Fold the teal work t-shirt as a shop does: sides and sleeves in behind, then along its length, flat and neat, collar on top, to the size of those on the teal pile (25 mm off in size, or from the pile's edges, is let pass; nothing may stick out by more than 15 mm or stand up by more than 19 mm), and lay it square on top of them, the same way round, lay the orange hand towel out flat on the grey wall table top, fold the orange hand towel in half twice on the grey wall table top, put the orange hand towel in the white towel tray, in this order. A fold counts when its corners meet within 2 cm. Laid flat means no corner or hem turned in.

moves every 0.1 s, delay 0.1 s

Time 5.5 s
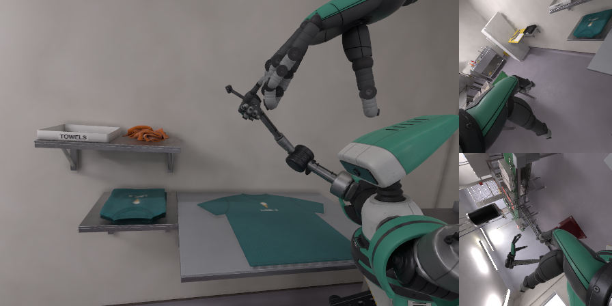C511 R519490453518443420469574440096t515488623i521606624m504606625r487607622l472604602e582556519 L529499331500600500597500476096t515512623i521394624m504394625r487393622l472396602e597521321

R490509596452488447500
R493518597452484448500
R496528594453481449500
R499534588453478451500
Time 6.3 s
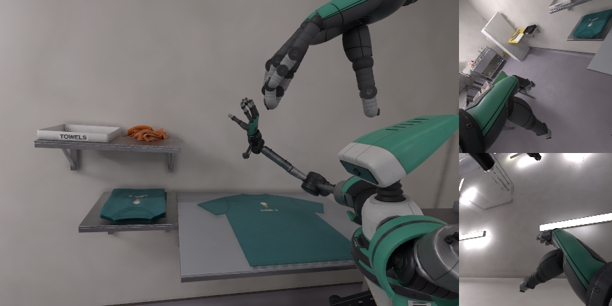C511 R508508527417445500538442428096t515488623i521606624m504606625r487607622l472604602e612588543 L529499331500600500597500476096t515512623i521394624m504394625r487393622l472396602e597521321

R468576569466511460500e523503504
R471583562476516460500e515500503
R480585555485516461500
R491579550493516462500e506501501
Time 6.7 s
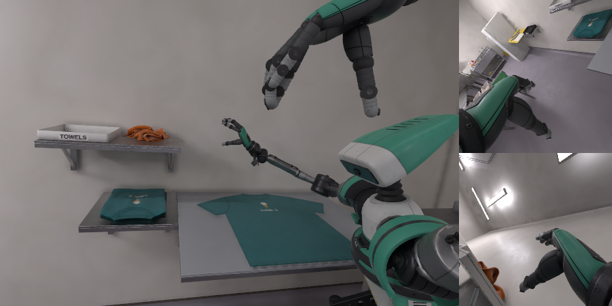C511 R496539555403504522488406467096t515488623i521606624m504606625r487607622l472604602e623589545 L529499331500600500597500476096t515512623i521394624m504394625r487393622l472396602e597521321

R501568548500516464500e501501500
R510561544504513465500e500502499
R517555539505510467500
R521552532503508469500e500500500
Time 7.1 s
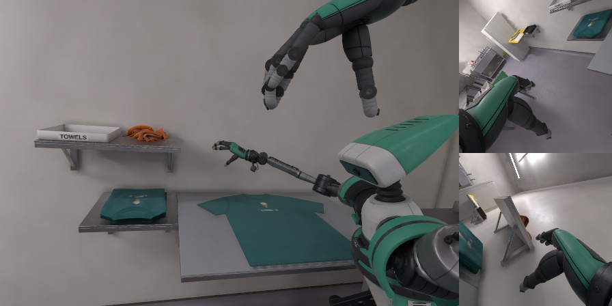C511 R495570575423550541439424478096t515488623i521606624m504606625r487607622l472604602e625589546 L529499331500600499597500476096t515512623i521394624m504394625r487393622l472396602e597521321

R524547527503506471500e499501500
R526543522502503472500e499501500
R528537517501501475500e501500500
R528532513499500477500
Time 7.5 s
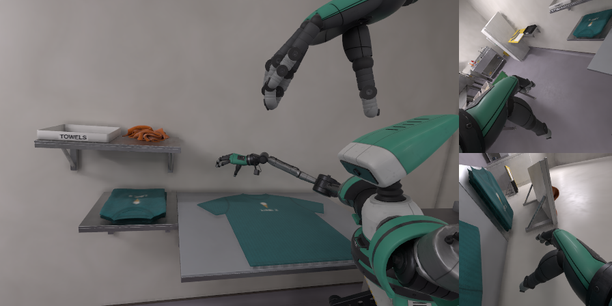C511 R505591588453573549412456481096t515488623i521606624m504606625r487607622l472604602e625589546 L529499331500600499597500476096t515512623i521394624m504394625r487393622l472396602e597521321

R527528510499500480500
R524523507499499482500
R522520505499498484500
R518515503498498487500
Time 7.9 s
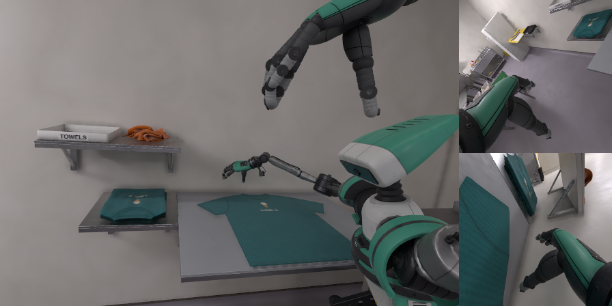C511 R516603592475584549403483480096t515488623i521606624m504606625r487607622l472604602e626588546 L529499331500600499597500476096t515512623i521394624m504394625r487393622l472396602e597521321

R515512502498499490500e498503499
R512508501499499492500
R508506500499499495500
R504502500
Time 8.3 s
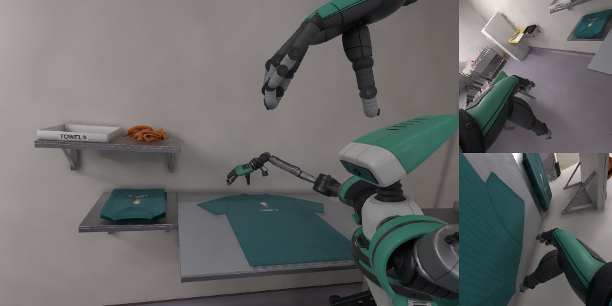C511 R523609593488587547402498478096t515488623i521606624m504606625r487607622l472604602e625589546 L529499331500600499597500476096t515512623i521394624m504394625r487393622l472396602e597520321

R502500500500500499500
hold
hold
hold
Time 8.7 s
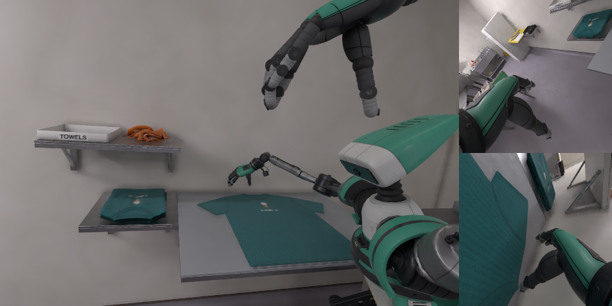C511 R524610593489588547402500478096t515488623i521606624m504606625r487607622l472604602e625589546 L529499331500600499597500476096t515512623i521394624m504394625r487393622l472396602e597521321

hold
hold
hold
R499499500
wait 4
L501500497
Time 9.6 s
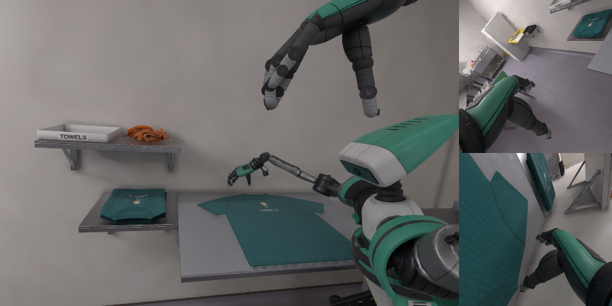C511 R524609593489588547402500478096t515488623i521606624m504606625r487607622l472604602e625589546 L529499331500600499597500476096t515512623i521394624m504394625r487393622l472396602e597521321

L502502493501500501500
L504504488
L505506483502501502500
L507508479502501503500
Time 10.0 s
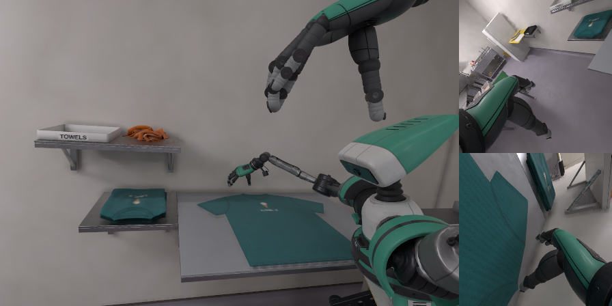C511 R524610594489588547402500478096t515488623i521606624m504606625r487607622l472604602e625589546 L530501328499600500597501476096t515512623i521394624m504394625r487393622l472396602e598522319

L507512476503502503500
L507515474503502504500e509520480
L506518473504504504500e509524479
L506521474504505505500e507529477
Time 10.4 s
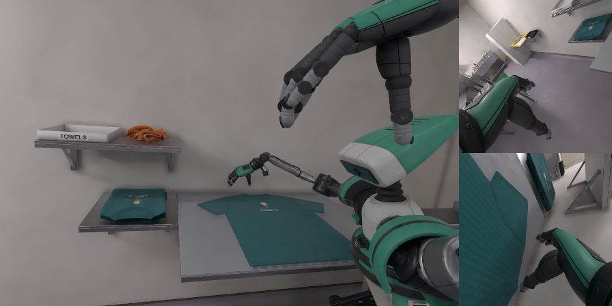C511 R524610593489588547402500478096t515488623i521606624m504606625r487607622l472604602e625589546 L532506319494600505596507474096t515512623i521394624m504394625r487393622l472396602e601529312

L503525476504506505500e503534477
L500528480504507506500e500538478
L497529487504509507500e496541480
R500500500 L494528495503512509500e491543482
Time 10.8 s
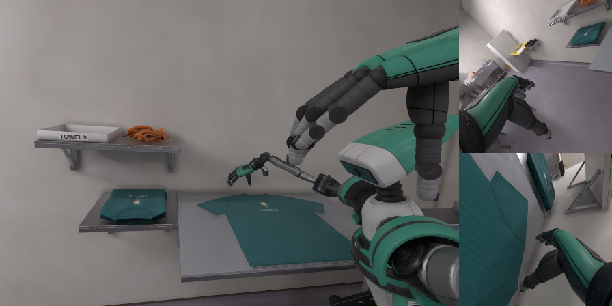C511 R524610593489588547402500478096t515488623i521606624m504606625r487607622l472604602e625589546 L533516310486598511592517466096t515512623i521394624m504394625r487393622l472396602e603542302

L490527503502514510500e484544486
L487524513501515511500e479543491
L482523525502516511500e470543497
L475524539505514506500e463541504
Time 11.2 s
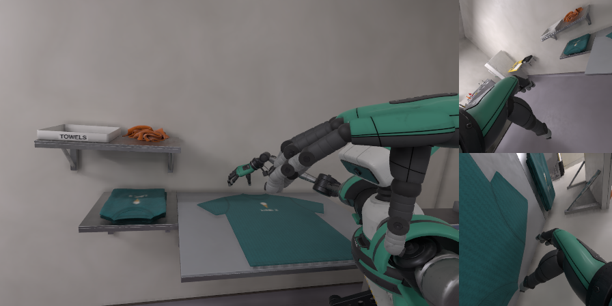C511 R524609593489588547402500478096t515488623i521606624m504606625r487607622l472604602e625589546 L529527312475595518581531449096t515512623i521394624m504394625r487393622l472396602e597560296

Re500501500 L466532554510510495500e455537511
L461540569513504481500e450531518
L461544584514500471500e448526525
L468543595511497466500
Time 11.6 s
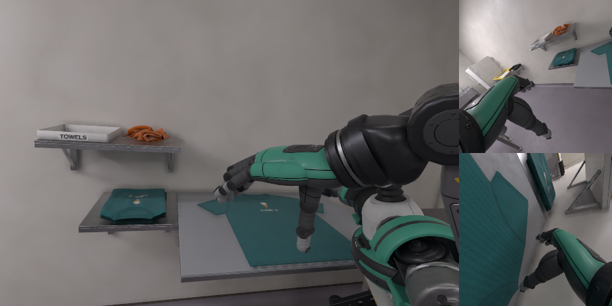C511 R524610593490588547402500478096t515488623i521606624m504606625r487607622l472604602e625589546 L515541335489593534578529445096t515512623i521394624m504394625r487393622l472396602e579575300

L478539603506496466500
L491534609501496469500e452506541
L504531612496495473500e456500545
L516529611492494477500e461495548
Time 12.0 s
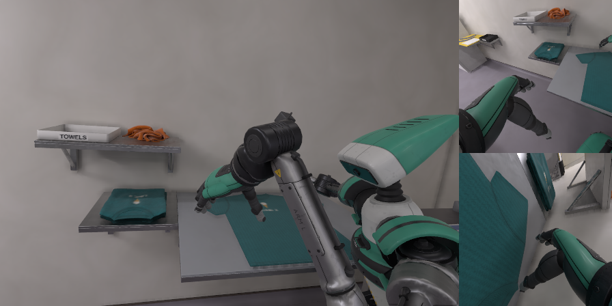C511 R524610593490588547402500478096t515488623i521606624m504606625r487607622l472604602e625589546 L508556377528587541587495451096t515512623i521394624m504394625r487393622l472396602e558580314

L527529607489492481500e466490550
L537530600486491485500e471485551
L544532591484490490500e476482552
L547534581484489495500e482479552
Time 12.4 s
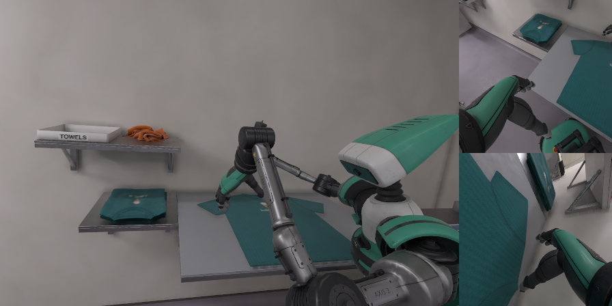C511 R524610593490588547402500478096t515488623i521606624m504606625r487607622l472604602e625589546 L519568419546583530586465464096t515512623i521394624m504394625r487393622l472396602e543576334

L549537569484488500500e488477550
L549539557484488504500e493476549
L546540545485488507500e497476548
L540540535487488509500e500479543
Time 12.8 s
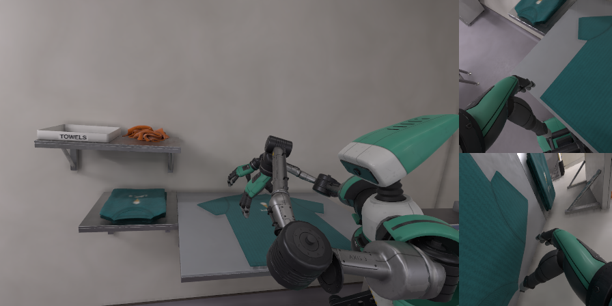C511 R524610594489588547402500478096t515488623i521606624m504606625r487607622l472604602e625589546 L537584446542589517591460487096t515512623i521394624m504394625r487393622l472396602e537567355

L535540525489488511500e504478540
L529537517491489513500e506481536
L524533511492490514500e508482533
L519531506494491513500e509482528
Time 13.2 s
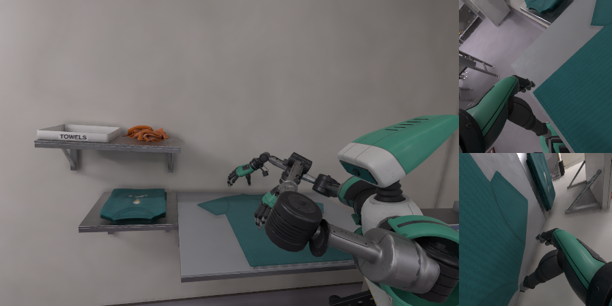C511 R524610594489588547402500478096t515488623i521606624m504606625r487607622l472604602e625589546 L549600456525597507596474507096t515512623i521394624m504394625r487393622l472396602e538558372

L513528502495493512500e510484525
L509524500496494511500e509488522
L506518499497495510500e508490518
L504515498498496508500e507492514
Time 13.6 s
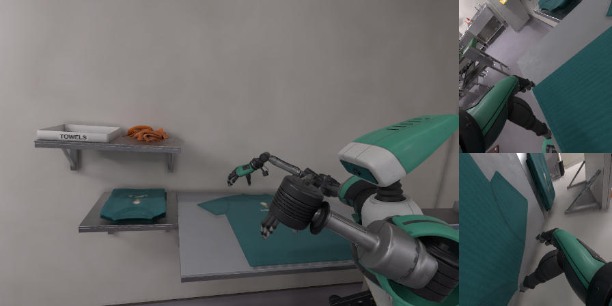C511 R524610594489588547402500478096t515488623i521606624m504606625r487607622l472604602e625589546 L554611457508600502598492519096t515512623i521394624m504394625r487393622l472396602e541552382

L503510498499497506500
L501506498499498504500
L501503499
L500500500500500501500
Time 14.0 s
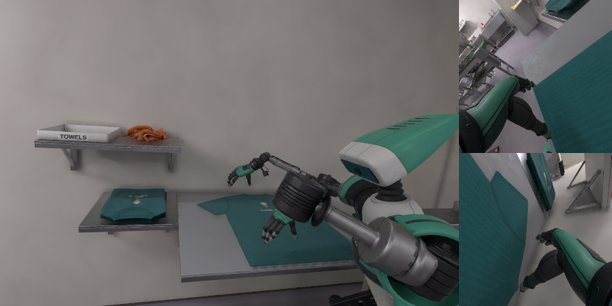C511 R524610594489588547402500478096t515488623i521606624m504606625r487607622l472604602e625589545 L554615456500600500597500522096t515512623i521394624m504394625r487393622l472396602e543550387

L500499500
hold
hold
R500501501t500501500i500499500r500499500l500499500 L500501499t500499500i500501500r500501500l500501500e502496500
R500503502t500507502i500496501m500498500r500495500l500496502 L500503499t500493502i500504501m500502500r500505500l500503502e503493500
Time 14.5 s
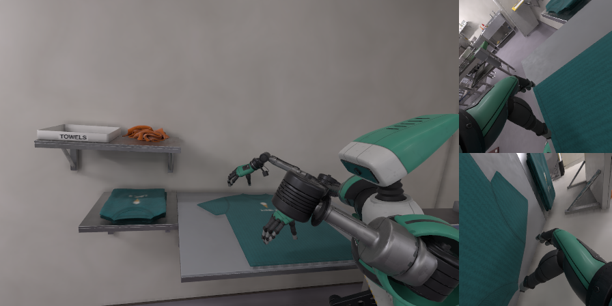C511 R524610593489588547402500478096t515488623i521606624m504606625r487607622l472604602e625589545 L554615456500600500598500522096t515512623i521394624m504394625r487393622l472396602e543550387

R499507505t500502501i500499501r500498500l500499501 L501506499t500498501i500501501r500502500l500501501e502496501
R498509507t500505501i500495501m500492500r500495500l500496502 L501507499t500495501i500505501m500508500r500505500l500504502
R498514509t500505500i500493500m500495500r500495500l500495503 L501512497t500495500i500507500m500505500r500505500l500503501
R498516510t500508500i500492500m500493500r500493500l500494503 L501513497t500492500i500508500m500507500r500507500l500505502
